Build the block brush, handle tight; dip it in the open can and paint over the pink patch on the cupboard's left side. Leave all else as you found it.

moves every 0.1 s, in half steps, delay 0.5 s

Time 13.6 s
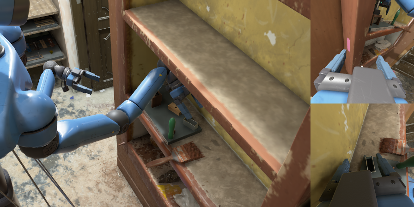C543 R558744503558565450435500424083e476730473 L441767569594524477476500403094e377775507

hold
R500498498
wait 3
R500506500
R500516502
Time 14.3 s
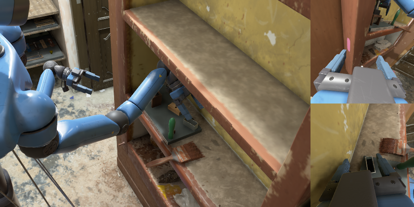C543 R558745503558564450435500424083e476731473 L441767569594524477476500403094e377775507

R500528502
R498536500
R498534500
R498526500500500500460
R500518500500500500460
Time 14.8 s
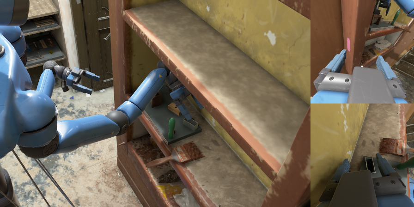C543 R558745503558564450435500424083e476731472 L441767569594524477476500403094e377775507

R500512500500500500460
hold
hold
R500498500500500500460
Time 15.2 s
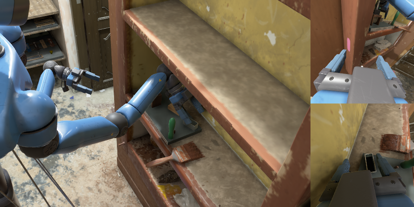C543 R558752503558564450435500424083e475733472 L441767570594524477476500403094e377775507

R500500500500500500460
R500500500500500500462
hold
hold
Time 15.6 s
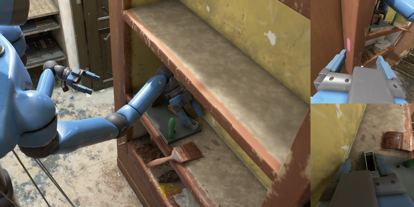C543 R558755503558564450435500424067e475734471 L441767569594524477476500403094e377775507

hold
hold
hold
R500502500
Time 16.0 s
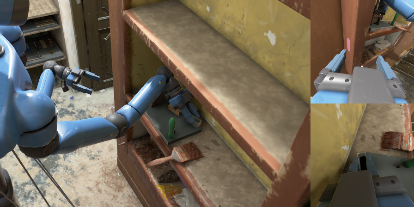C543 R558755503558564450435500424025e475733471 L441767569594524477476500403094e377775507

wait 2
R500492500502498500500
R500480502504496502500
R500464510508488502500
R498456516512478502500
R493460518510472502500
R489466518506468502500
R487472520504464502500
R487478518502464500500
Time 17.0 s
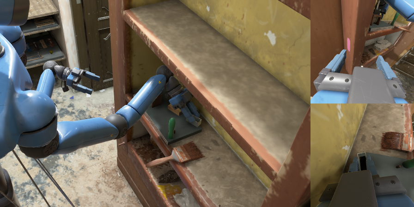C543 R558753503558565452436501423025e475734471 L441767570594524477476500403094e377775507

R485482518500464500500
R485484518498464500500
R484484516498466500500
R482484515500466498500
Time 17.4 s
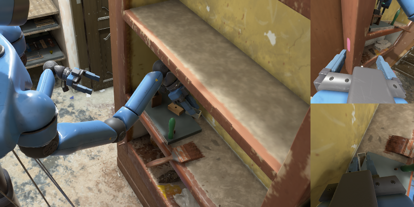C543 R557744507565569469453506412025e473738469 L441767569594524477476500403094e377775507

R482486515500464498500
R484486516500464498500
R482486515498464500500
R479486517498464500500
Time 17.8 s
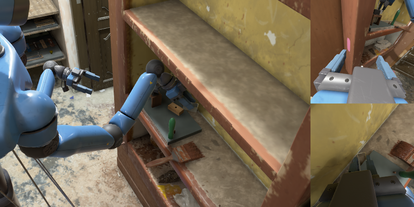C543 R553740511571569489479506402025e470743466 L441767570594524477476500403094e377775507

R479486517500464498500
R479486517500466498500
R477486517500466498500
R477486517502464500500
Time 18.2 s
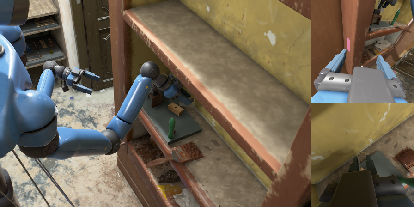C543 R549737515572568508506505400025e468748462 L441767569594524477476500403094e377775507

R478486515502464500500
R476486515500464498500
R476488515500464498500
R475486517500464498500
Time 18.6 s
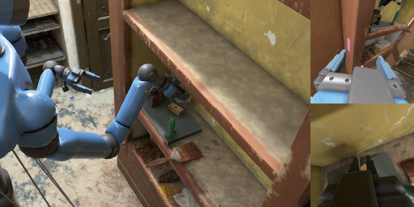C543 R545734519568568527533504406025e468750460 L441767569594524477476500403094e377775507

R473486517502464498500
R474486515502464500500
R474488515502464500500
R474486515502464498500
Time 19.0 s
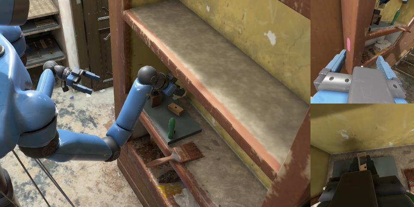C543 R540731523559567545557504418025e469751457 L441767569594524477476500403094e377775507

R474488515502466498500
R472488515502464500500
R472488513502464500500
R472486513502464500500
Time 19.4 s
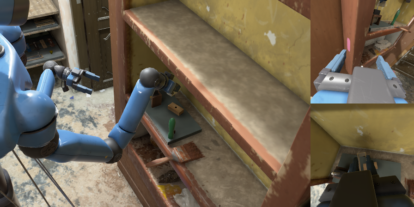C543 R534728527545566560578504437025e471751455 L441767570594524477476500403094e377775507

R470486513502464500500
R472488513502464500500
R472490513502464500500
R472492513502466500500
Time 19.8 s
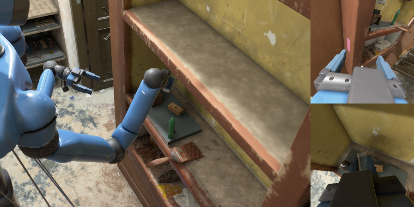C543 R528725530528564571592504461025e474749454 L441767569594524477476500403094e377775507

R472492511502466498500
R474494511502464498500
R476498513500464500500
R478498513498464498500
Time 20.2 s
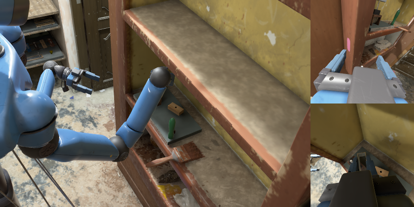C543 R522723533508563577599504487025e478746454 L441767569594524477476500403094e377775507

R480502511498464496500
R482506511498466496500
R486508510500474498500
R490508506500482498500
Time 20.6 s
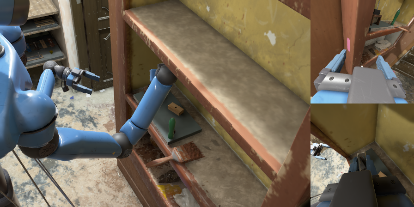C543 R516721536487562577599503514025e481743456 L441767569594524477476500403094e377775507

hold
hold
hold
R500508500500500500500
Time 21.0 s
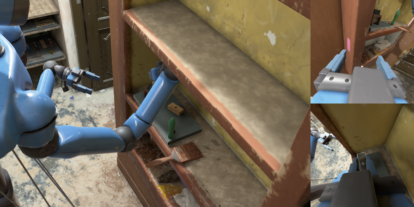C543 R511722539468564570591501541025e484737459 L441767569594524477476500403094e377775507

R500520500
R500532500
R502540498
R502540498
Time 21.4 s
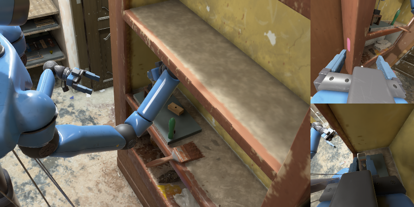C543 R510723540463564567588500548025e484736460 L441767570594524477476500403094e377775507

R500532498
R498526500
R498520500498500500500
R498518500496500500500
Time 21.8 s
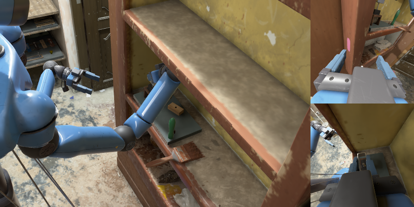C543 R510727540463564567588500548025e483738459 L441767569594524477476500403094e377775507

R500520500
hold
hold
hold
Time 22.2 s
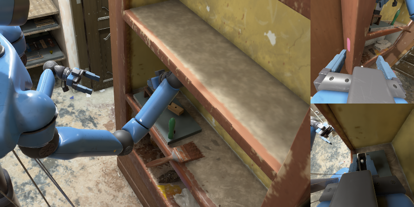C543 R511735540463564568588500548025e481742457 L441767569594524477476500403094e377775507

R500504500
R500502498500500500510
R500500498500500500509
L500498500
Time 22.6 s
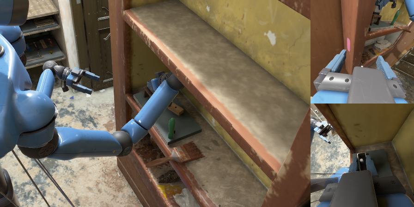C543 R510737540463564567588500548025e481742457 L441767569594524477476500403094e377775507

hold
hold
R498488500
R498480500
R498476502
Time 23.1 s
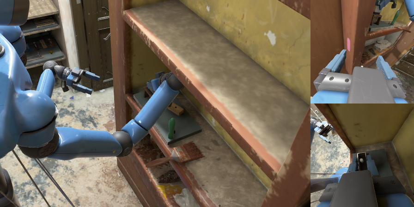C543 R511737540463564567588500548035e481742457 L441767570594524477476500403094e377775507

R500478502
R500486500
hold
hold
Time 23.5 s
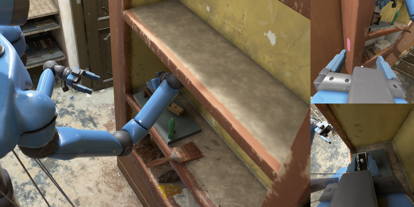C543 R510735539463564567588500548034e481742457 L441767569594524477476500403094e377775507

R500500500500500500484
hold
hold
hold
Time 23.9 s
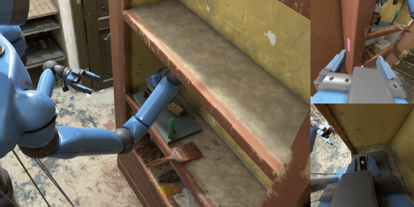C543 R510732540463565567588500548034e482740458 L441767570594524477476500403094e377775507

hold
hold
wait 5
R500506500
R500514500
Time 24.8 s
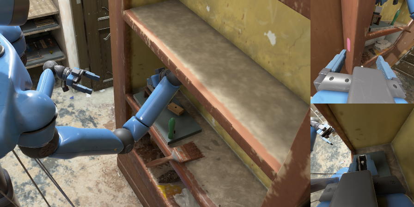C543 R510732540463565567588500548020e482740458 L441767569594524477476500403094e377775507

R498522500496500500500
R498530500494500500500
R500536500492500500500
R502536502492500498500
R502542502492500500500
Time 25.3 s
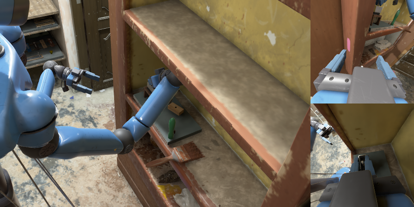C543 R510733540463565567588500548018e482740458 L441767570594524477476500403094e377775507

R502546502
R502540502
R508504506500500500500
hold
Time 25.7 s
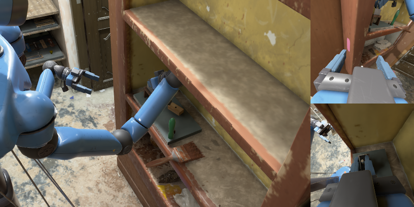C543 R510736540464566566588500548018e481741458 L441767569594524477476500403094e377775507

hold
hold
hold
hold
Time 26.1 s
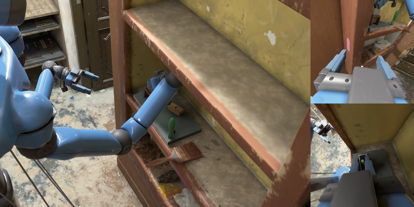C543 R510736540464566566588500548019e481741458 L440767569594524477476500403094e377775507

R498500500
R500496500
R500490500
R500488500
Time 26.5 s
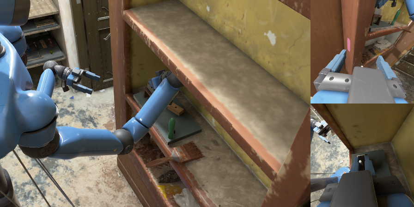C543 R511736541464566566588500548019e481741458 L441767570594524477476500403094e377775507

R498492498
R498496498
hold
hold
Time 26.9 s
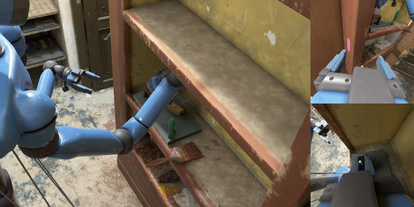C543 R511735540464566566588500548018e481741458 L441767570594524477476500403094e377775507

hold
hold
hold
R498500502
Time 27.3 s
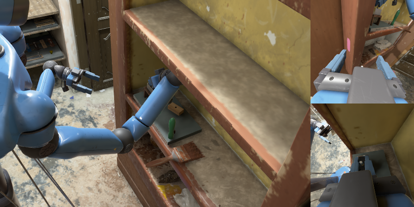C543 R511734540464566566588500548018e482740459 L441767569594524477476500403094e377775507

hold
R500500500
hold
hold
R500490496498502500500
